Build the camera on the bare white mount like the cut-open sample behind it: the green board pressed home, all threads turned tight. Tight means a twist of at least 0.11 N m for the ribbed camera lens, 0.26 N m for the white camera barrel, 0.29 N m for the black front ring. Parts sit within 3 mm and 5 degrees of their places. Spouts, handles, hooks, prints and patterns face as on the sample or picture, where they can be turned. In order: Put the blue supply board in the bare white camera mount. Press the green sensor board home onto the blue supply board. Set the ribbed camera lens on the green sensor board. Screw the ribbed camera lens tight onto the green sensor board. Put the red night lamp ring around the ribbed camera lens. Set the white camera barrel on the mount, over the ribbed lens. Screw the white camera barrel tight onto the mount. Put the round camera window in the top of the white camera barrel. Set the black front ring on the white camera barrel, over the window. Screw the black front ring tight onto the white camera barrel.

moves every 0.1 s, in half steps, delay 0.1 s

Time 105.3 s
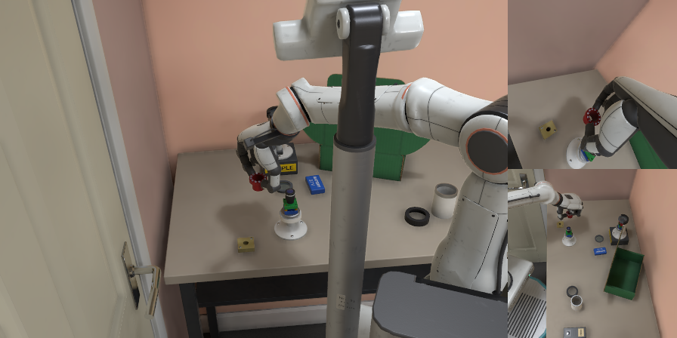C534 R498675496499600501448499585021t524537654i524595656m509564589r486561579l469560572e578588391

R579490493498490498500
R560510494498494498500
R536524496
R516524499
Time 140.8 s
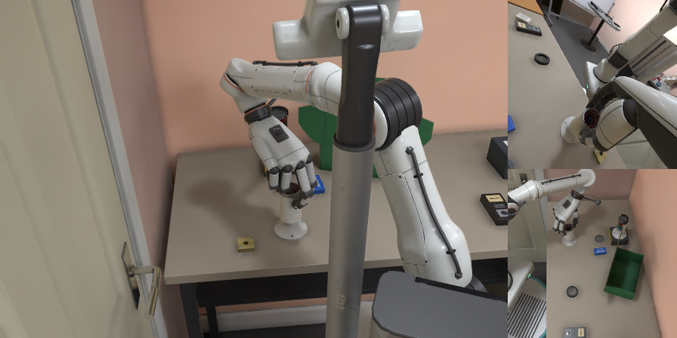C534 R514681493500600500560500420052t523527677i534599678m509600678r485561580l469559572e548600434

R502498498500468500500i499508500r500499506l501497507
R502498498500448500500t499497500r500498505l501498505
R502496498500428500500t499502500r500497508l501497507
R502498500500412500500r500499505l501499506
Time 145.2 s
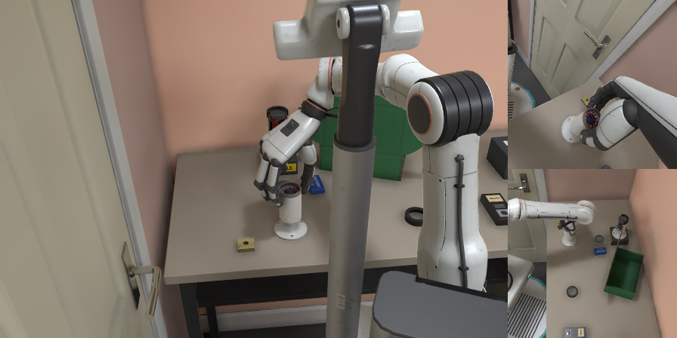C534 R513682494500600500410500457052t521529677i533602678m509602678r486557594l470556584e568590418

R500498498500520500500i500495500m500495500
R502498500500536500500i500499500m500499500
R504498500502558500500t501511498i500496499m500496498r500500498l500500499
R504498500502576500500t502522496i499491498m500491497r500500496l500500496
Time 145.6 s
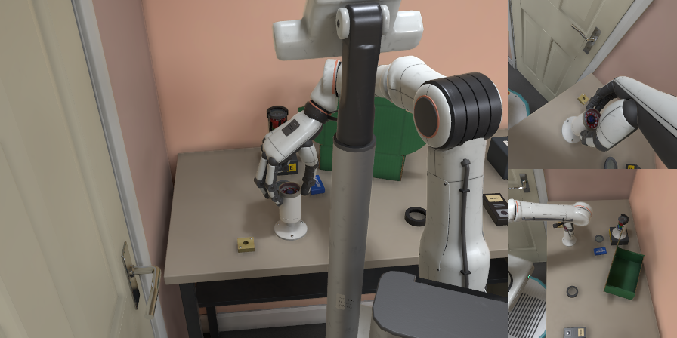C534 R513682494501600499403500477050t521527677i534598678m509599678r486557594l470556584e569589414

R504496498504580500500t502528493i498487496m499487495r500500496l501500496
R502496498504574500500t502526494r500500496l501501496
R502494498504570500500t502526494i498485496m499485495r500500496l501501496
R502494500504564500500t503526494r500501496
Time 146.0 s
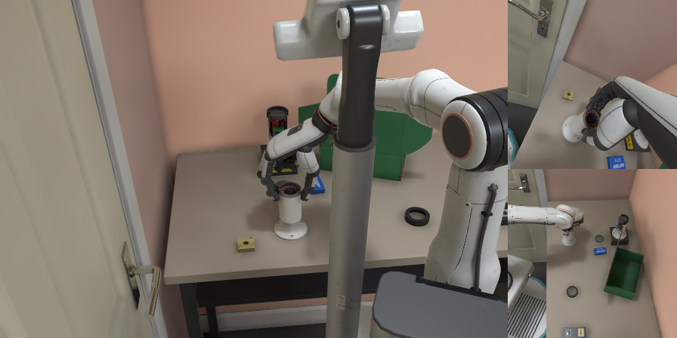C534 R513682494501600498406501533045t521532676i534598678m508599678r486557589l470556580e574588397

R504494500504558500500r500501496l501501497
R504494498504552500500r500501496l500501497
R504494498504546500500
R502494498502544498500r500501496l500501497
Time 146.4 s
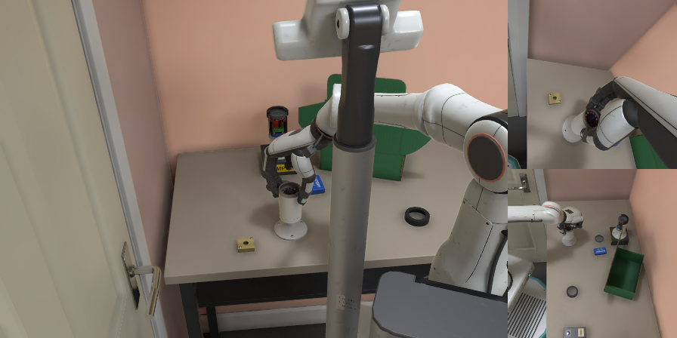C534 R513682494500600499428501569044t521532676i534598678m508599678r486558584l470558576e578589386

R502494498502542498500
R502494498502540498500
R502494498502540500500t502525494m500485495r499502498l500501499
R502494498502540500500
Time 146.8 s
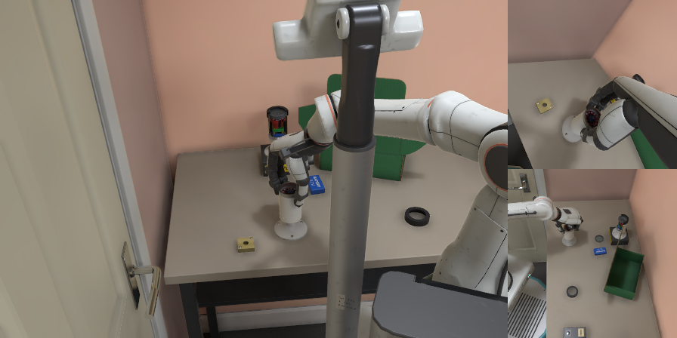C534 R513682494500600499453501588044t521533676i534598678m508599678r486558581l469559573e582590382

R502494498502542498500
R502494496502546498500
R502494496502548498500
R502494498500558498500
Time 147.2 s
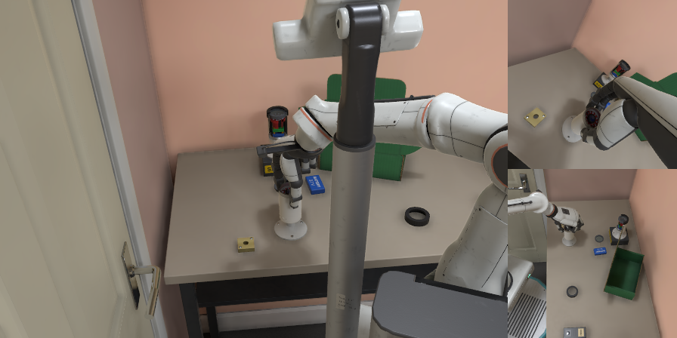C534 R514682494499600500485500599044t521533676i534598678m509599678r486560580l469560573e584590383

R502494498500568498500
R502494496502570498500
R502494496500562498500
R502494496500554498500
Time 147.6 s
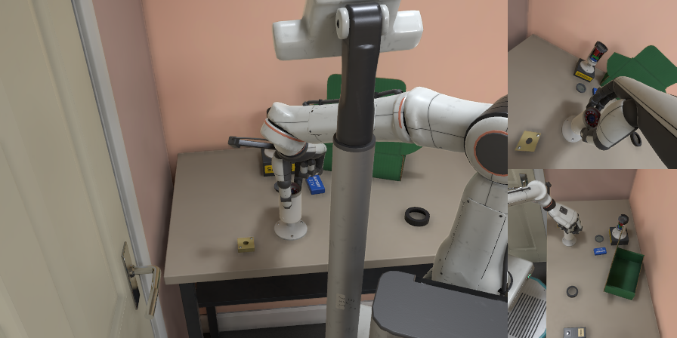C534 R514682494499600500532500595044t522533676i534598678m509599678r486560580l469560573e580588391

R502494496500544498500
R502494496500538498500
R502494496498536498500
R502494496498536498500
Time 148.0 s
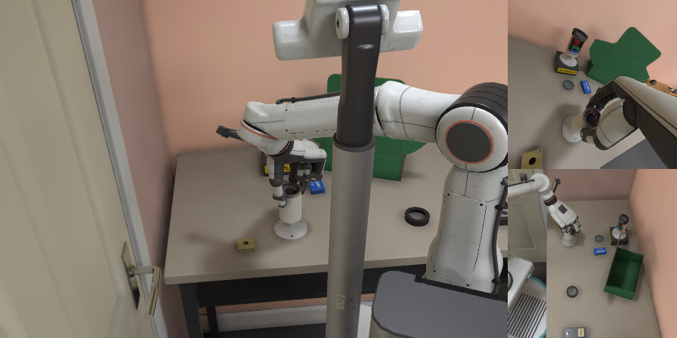C534 R514682494499600501561500579044t522533676i534598678m509599678r486560580l469560573e573588398

R502494494500534498500
R502494494500534498500
R502494494500536498500t499525494i497484496r500502499
R502494494500536498500
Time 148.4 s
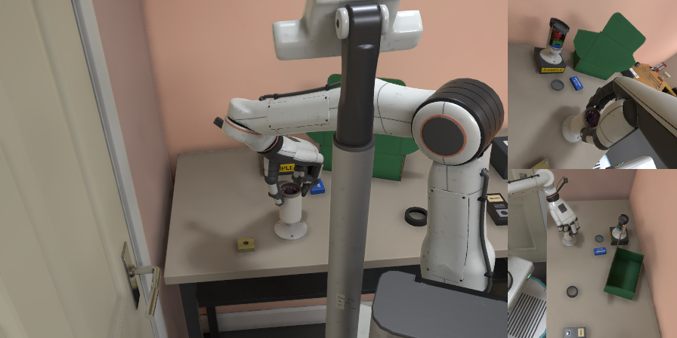C534 R514682494500600500580500561044t523533676i535598678m509599678r486560580l469560572e566588404

R502494494498536500500
R502494494498536500500
R502496492500538498500
R502496492500532498500
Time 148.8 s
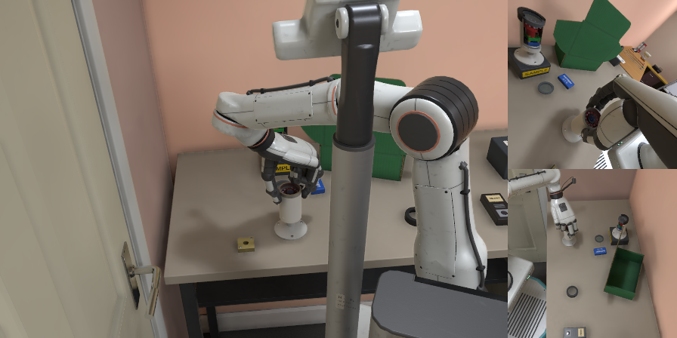C534 R514682494500600500592500538044t520532676i534598678m509599678r486561579l469560572e560590410

R503494490498522500500t504525494
R503496490498516500500
R503496490498516498500
R503494490498514498500
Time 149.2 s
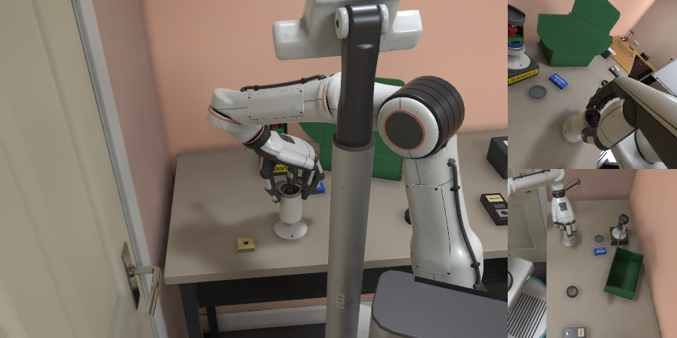C534 R514682494500600501597500524044t519532676i534597678m509599678r486561579l469560572e556591413

R503496490500514500500
R503496490500516500500
R503496490498516500500
R502498498500496500500t506526494
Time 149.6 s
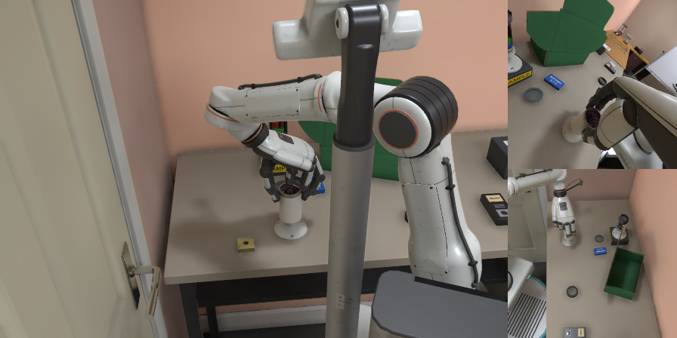C534 R514682495500600501599500515044t518532676i535597678m509599678r486561579l469560572e555592415

R502498496
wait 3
Rt504516497i498491498m500491497
Rt501503500i500499500m500498500
Rt500499500i500501500m500501500
Rt500499500i500502500m500501500
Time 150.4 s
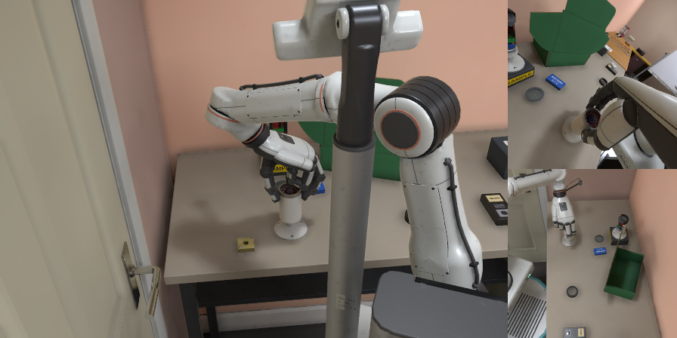C534 R514682495499600501598500519047t519530677i535598678m509600679r486561579l469560572e555591415

Rt500499500i500502500m500502500
Rt500498500i500502500m500502500
Rt501493500i499508500m500508500r500498503l501498503
Rt502491500i499512500m500510500r500498505l500498504
Rt502494500i499509500r500497510l501497508
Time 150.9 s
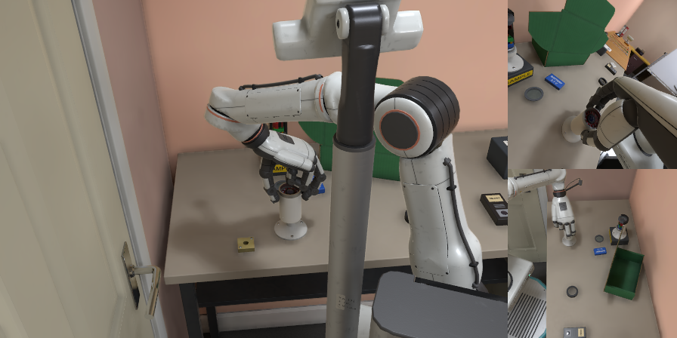C534 R514682494500600501598500518054t519528677i534602678m509603679r486561580l469559573e555592415

Rm500504499l500499505
Rr500500505l500500504
Rr500500503l501500502
R502496498r500500503l501500502
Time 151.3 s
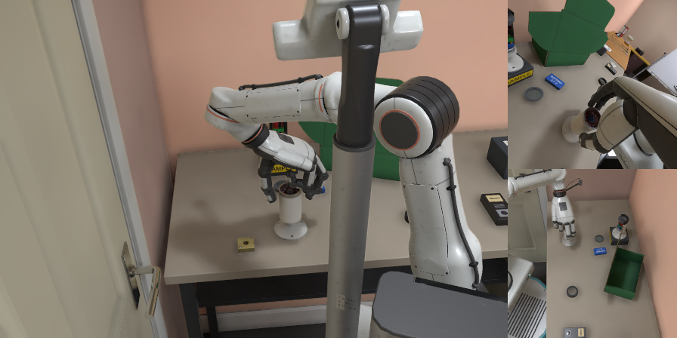C534 R514682494500600501598500518068t521521677i533611678m509611678r486558589l469557580e555592415

R502488498l501500502
R500476500r500499502l500500502
R500464500r500499502
R502462500498500498500l500499501
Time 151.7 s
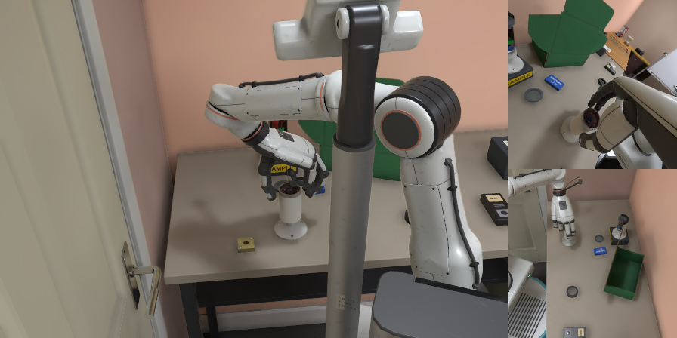C534 R514679494500600501598500518068t521521677i533611678m509611678r486558592l469557583e555591415

R502468500l501499501
R502480500l501499501
hold
hold
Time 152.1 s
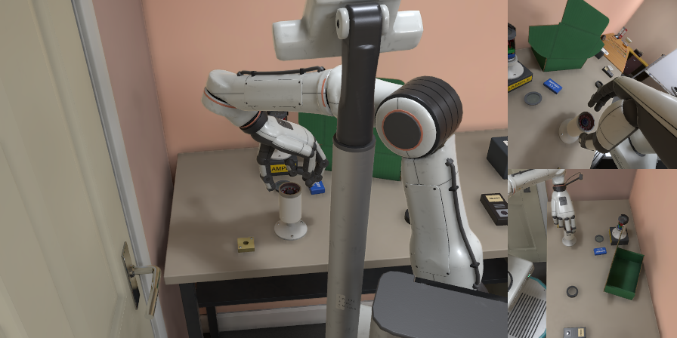C534 R514673494500600500598500518068t521521677i533611678m509611678r486557594l470556584e556591414

hold
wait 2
Rt500498501i499504501m500496499
Rt500488502i497515502m498478487
Rt500475501i493526501m498456462
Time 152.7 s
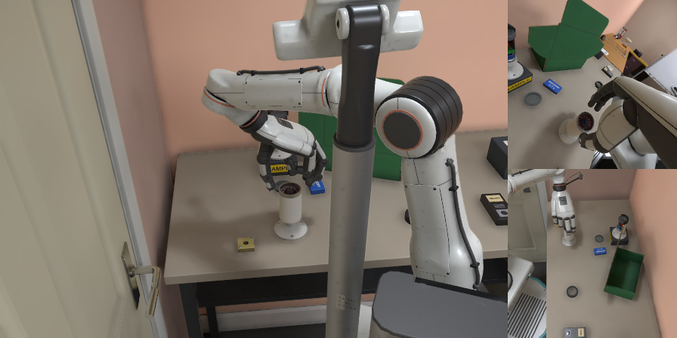C534 R514673494500600500598500518069t521521677i533612678m509611677r486557594l470555584e556591414

Rt501473500i491526499m499460446
Rt501475497i492522496m501476445
Rt500486497m501492467
hold
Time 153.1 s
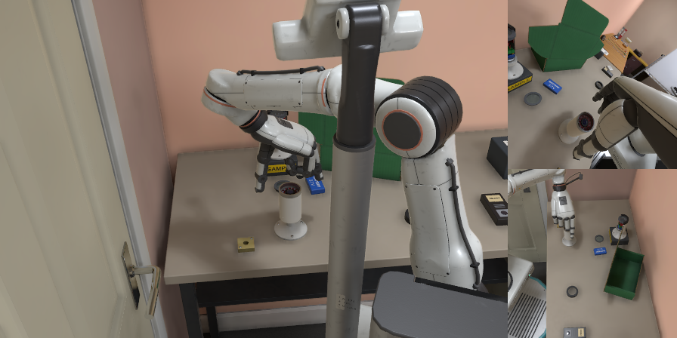C534 R514673494500600500598500518091t522491677i524643678m507564622r486557594l470555584e556591414

Ri499502499m501499495
Rt500505501i499499500
R502498500t500511501i499493501
R502500502t500515501i499490501
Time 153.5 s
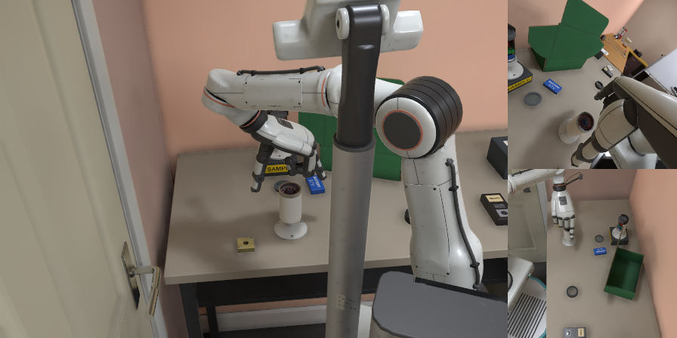C534 R514673494500600500598500518097t521486676i522646677m509562606r486557594l470555584e556591414

R502502508t500513500i500491500
R501504514t500512500i500493499
R501508518500498500500t500513500i500493499
R501510522500496500500t500514500i500490500
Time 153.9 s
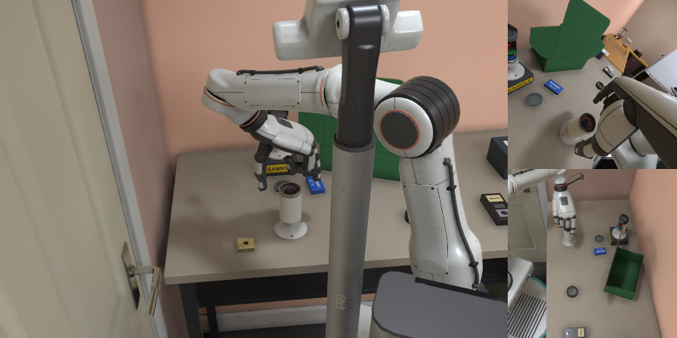C534 R514673496501600500598499518073t522503677i521633678m509562606r486557594l470555584e555592415

R500512528500496500500t500512500i500489500
R500516532500496500500t500509498i500489500
R500520534502494500500t500508493i500489499
R500520536502494502500t500509486i500489492
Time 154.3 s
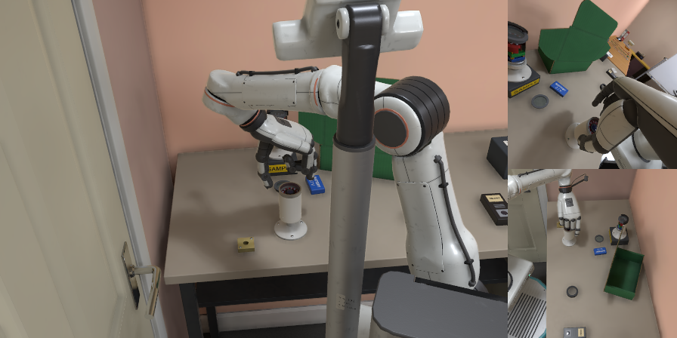C534 R513677502501600499598499521051t522518676i521620678m509562606r486557594l470555584e552593419

R500520538502494502500i500489485
R500520538502492500500t501503504i501496502m500500499r500500499l500500499
R500520536500492500500t501506499i502491491m499500500r499500500l501500500
R502522536500492500500t501504490i501495489r499500500
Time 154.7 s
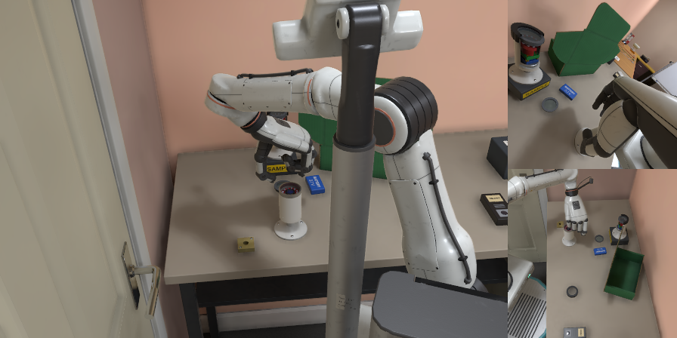C534 R513681511501600500596499526035t522528666i521607669m509562605r486557594l470555584e549595424

R500524538502492500500t498498494i500500491r500500501l500500501
R500524536502492500500t499495498i499506500
R500522536502492500500t499496502m501500500
R500524536502492500500
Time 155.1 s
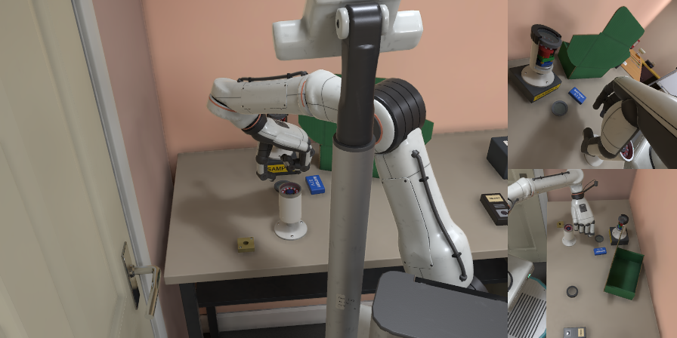C534 R513687519501600499595499532034t521528663i522605663m508562606r486557594l470555585e547598429

R500526534502492500500r500500499
R500526532502492500500
R500526532502494500500
R500526530502494500500
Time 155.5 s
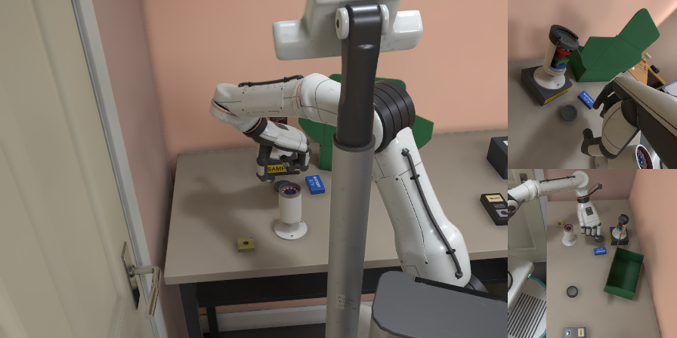C534 R512693527502600500593498537034t522528662i522605664m509562606r486557594l469555585e544601433

R500526526
R501524520502496502500
R499522514502496502500
R501520512
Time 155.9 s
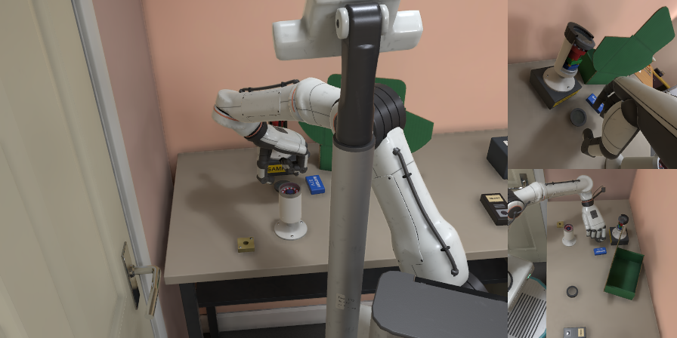C534 R512699533502600500591498541034t522528662i522605664m509562606r486557594l469555585e542604438

R502516508502498500500
R502514504
R502510500
R502506500
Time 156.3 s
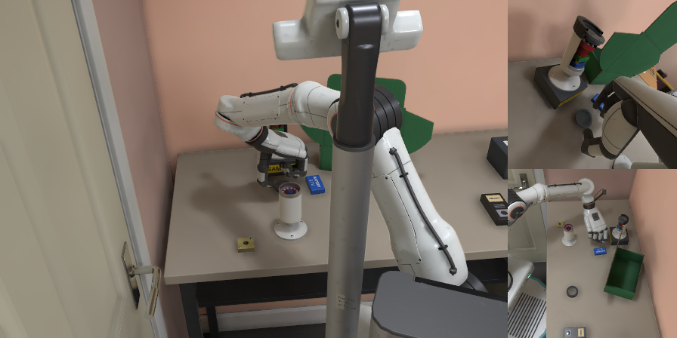C534 R512703536502600500591498542034t522528662i522605664m509562606r486557594l469555585e542605439

R500502500
hold
hold
R502498498
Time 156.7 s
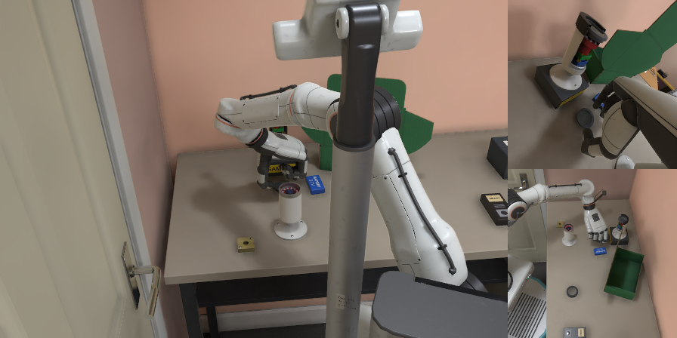C534 R512704536502600501591498542034t522528662i522605664m509562606r486557594l469555585e541605440

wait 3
R502500500
R502502504
R504504508
R504506506
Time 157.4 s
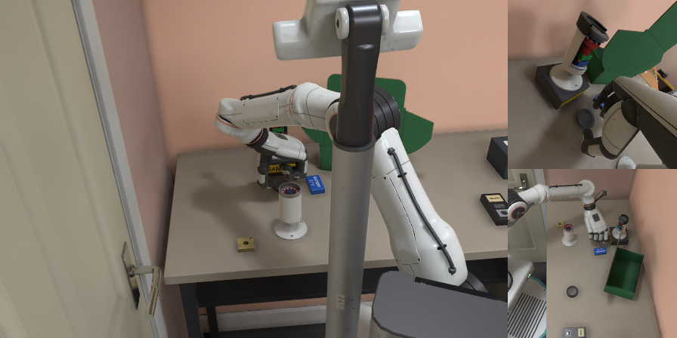C534 R512705537502600501591498542034t522528662i522605664m509562606r486557594l469555585e541606440

R502508504
R500510504
R502510504
R502508504
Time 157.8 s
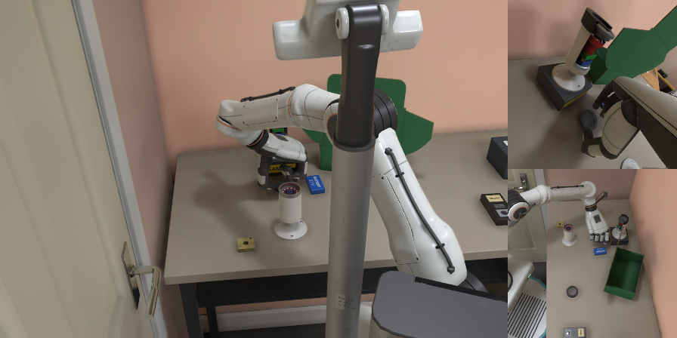C534 R512707538502600501591498542034t522528662i522605664m509562606r486557594l469555585e541607442

R502506502500498500500
R502508502
R502510500
R500510498
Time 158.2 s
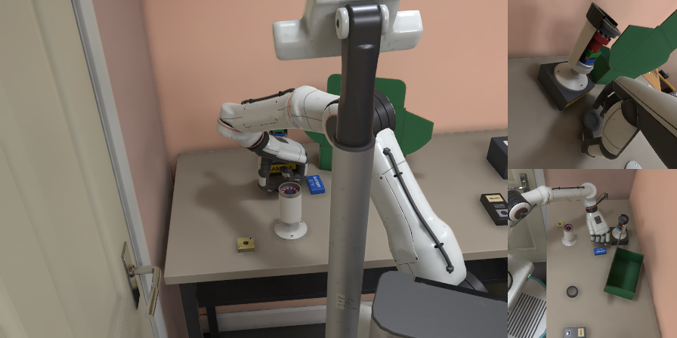C534 R513709539502600500590498543034t521528662i522605664m509562606r486557594l469555585e540608443

R502498498
hold
R502498498
hold
hold
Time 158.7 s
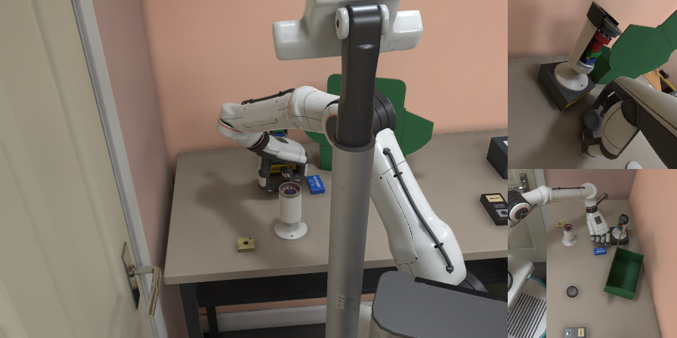C534 R513709539502600500590498543034t521528662i522605664m509562606r486557594l469555585e540608443

hold
R500500498t501503496i501497495
R500502498t502505493i501495493
R500504498
R502504498t501503496i501496497
Rt501502499i501496499
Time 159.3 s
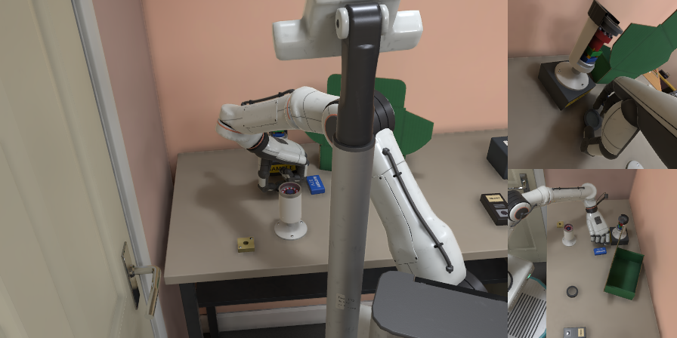C534 R512710539502600500590498543027t523532656i523600657m509562606r486557594l469555585e540608443

Rt499499503i500499500
Rt499500503i500498499m500500499r500500499l501500499
Rt499502502i500497499m500500495r500500496l501501496
Rt500503500
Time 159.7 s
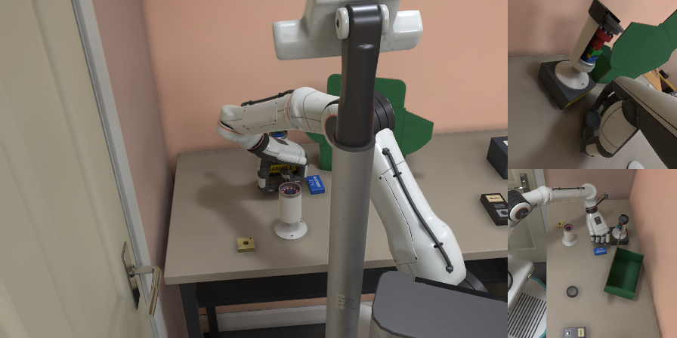C534 R512710539502600501590498543027t523532657i524599656m509562605r486557594l470555585e540608443

Rt501504498i501496499m500500495r500500496l501501496
Rt501504498m500500495r500500496l501501497
R502490498t501504498r500500496l501501497
R500476496m500500496r500501496l500501497
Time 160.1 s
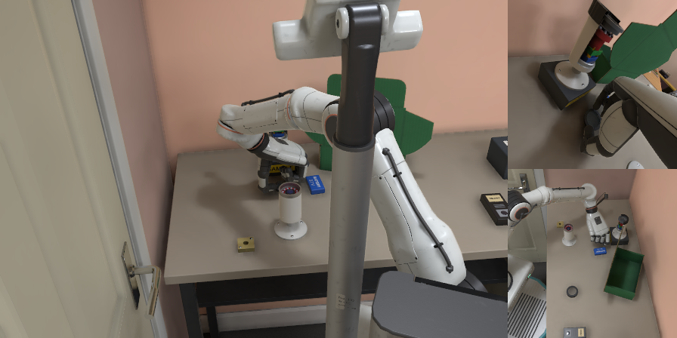C534 R512710539502600500590498543026t523533656i524599656m509562599r486557589l470557580e540608443

R500456494i500496499m500500496r500501496l500501497
R501440490m500500496r500501496l500501497
R501420480m500500496r500501496l500501497
R502408464m500501496l500501497
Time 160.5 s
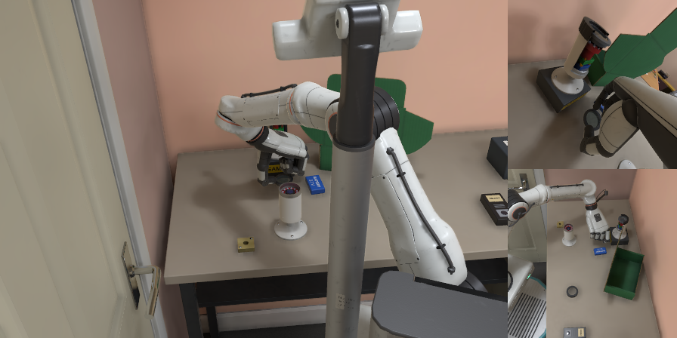C534 R512702538502600501590498543026t524533656i524598656m509562594r486558584l470558576e542606441

R503404446r499502498
R504412432
R505426418
R506438408m500501499r500502499l500500499
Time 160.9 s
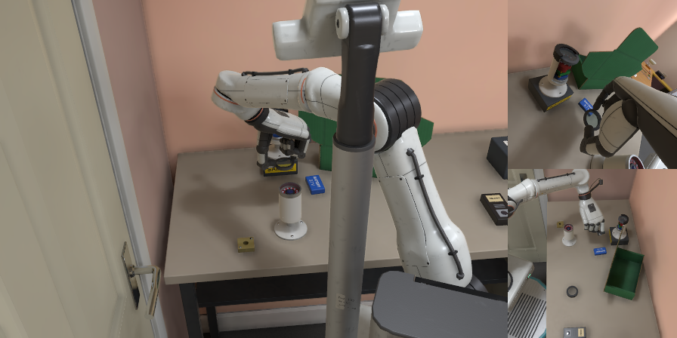C534 R513683528501600501590498543026t524533656i524598657m509563590r486559581l469559573e547598430

R506452400
R504466396
R504488402
R505508418
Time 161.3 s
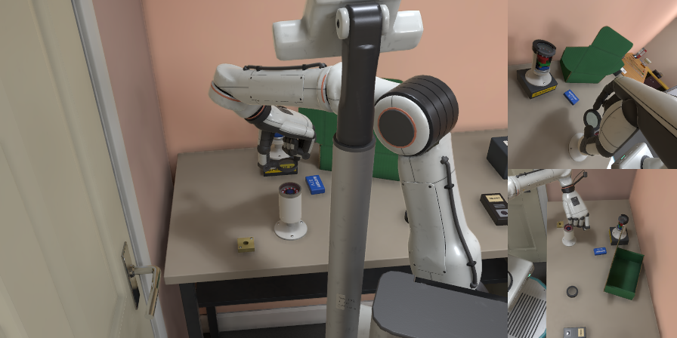C534 R513672507501600502590498543027t524533656i524598657m509564589r486561580l469559572e556591415

R505524446
R504528474
R502518492
R502506498
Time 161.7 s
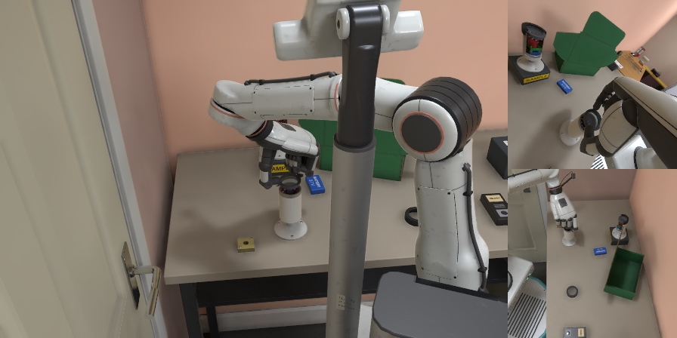C534 R514676495501600502590498543027t524533656i524598657m509564589r486561580l469559572e560590409

hold
hold
hold
hold
